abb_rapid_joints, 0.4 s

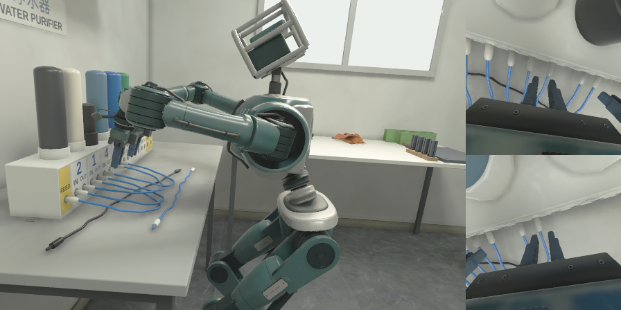R joints 107 33 -102 99 -90 77 -110, 515 -114 87, 26 4 -96, -7 -100 -6, 20. L joints 103 22 -97 92 -90 80 -108, 517 40 90, 26 -6 -97, 3 -100 6, 20. Torso joints 256. Base. Camera 164 981 363, -2 -97 -23, -100 0 7
T_ROB_R: MoveAbsJ [106.7,33.2,-101.7,98.9,-89.6,77.0,-109.6], vmax, fine, tool0;
T_ROB_R: g_MoveTo 20.2;
T_ROB_L: MoveAbsJ [103.4,21.6,-96.8,91.5,-90.4,79.7,-107.5], vmax, fine, tool0;
T_ROB_L: g_MoveTo 20.3;
Set_torso [256.3];
Set_base [0.0,0.0,0.0];

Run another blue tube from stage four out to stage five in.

T_ROB_R: MoveAbsJ [113.2,36.1,-104.2,111.9,-87.9,84.4,-77.0], vmax, fine, tool0;
T_ROB_L: MoveAbsJ [107.7,32.2,-98.1,108.3,-89.9,86.5,-79.4], vmax, fine, tool0;
Set_torso [255.1];
Set_base [-0.1,0.0,0.0];
